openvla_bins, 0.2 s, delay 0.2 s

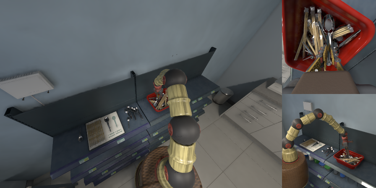R 210 39 1106, 19 54 82, -83 -36 43, 13. Base. Camera 957, 0 -66 -75

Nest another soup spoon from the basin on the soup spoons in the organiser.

128 121 116 108 113 156 14 128 128 128
